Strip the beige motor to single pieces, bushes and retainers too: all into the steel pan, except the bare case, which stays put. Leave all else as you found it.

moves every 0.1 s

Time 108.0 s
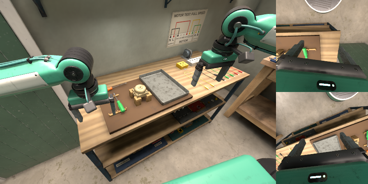C542 R570573344500600499403500474110e645536294 L459591314500600500404500473110e371549292

R499499499 L499499499
B500497501
B502489504
B504477509
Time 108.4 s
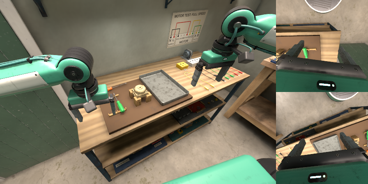C542 R570573344501600499403501474110e645536293 L460590315500600500404500473110e372549293

B506466514
B508456517
B509448520
B510442523
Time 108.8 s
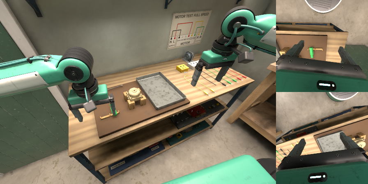C542 R570573344501600499403500474110e643536291 L459591315500600500404500473110e369549292

B511437525
B512435526
R500499499 L500500499 B512434526
B512436525
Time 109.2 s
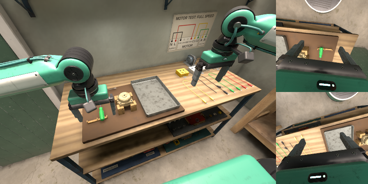C542 R570573344500600499403500474110e642536291 L459591315499600500404499473110e368549292

B511439524
B510446522
L498499498 B508453519
B507462515
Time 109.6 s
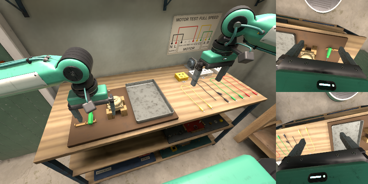C542 R569573344500600499403500474110e642536292 L459591314499600500404499473110e369549291

B505472511
B503483507
hold
hold
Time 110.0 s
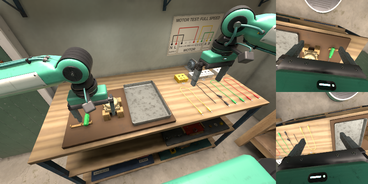C542 R569573344500600499403500474110e644536294 L459591314499600500404499473110e370549291

hold
hold
hold
hold
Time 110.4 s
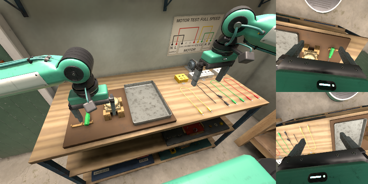C542 R570573344500600499403500474110e645536294 L459591314499600500404499473110e371549292

hold
hold
hold
hold
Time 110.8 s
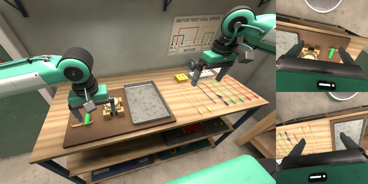C542 R570573344500600499403500474110e645536294 L459591314499600500404499473110e371549292

L496503502500500500460
L491507507500500500460
L483514514499500500460
L477520520499500499461
